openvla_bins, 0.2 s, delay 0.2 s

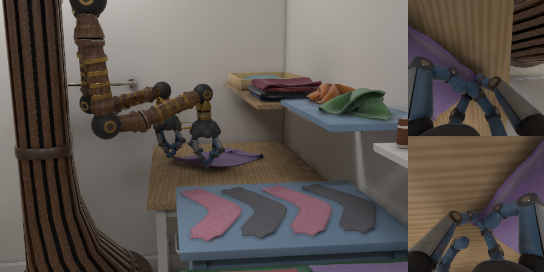R 12 102 1935, 6 97 24, 73 -20 65, 2, tips 0 -7 177, 34 0 132, 0 15 180, -34 0 133. L -149 76 2083, 13 98 15, -73 19 -66, 2, tips 0 13 183, 35 0 132, -2 -9 178, 20 0 144. Camera 1282, -1 -98 -20

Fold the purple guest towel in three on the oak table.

119 132 121 130 132 132 0 128 128 128 128 128 128 128 128 128 128 128 128 122 132 123 128 133 130 0 128 128 128 128 128 128 128 128 128 128 128 128
